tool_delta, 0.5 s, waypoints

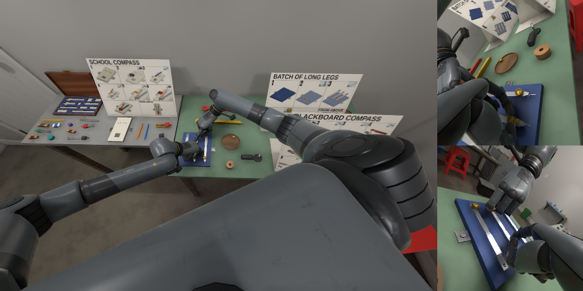R -73 676 441, -12 99 -7, -84 -14 -52, 0, tips 35 77 94, 30 111 121, 6 40 65, -13 38 59. L -121 673 301, -1 100 0, -76 -1 -65, 2, tips 17 -32 107, 25 -57 109, 6 -44 67, -13 -41 59. Base. Head -24 61. Camera 697, 0 88 48, 100 0 0

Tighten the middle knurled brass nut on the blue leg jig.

R500499502500501500500t500500500i501497501m500499500r500500500 L501498501500500565498t502488495i499511493m500499497r500499498 B500500500
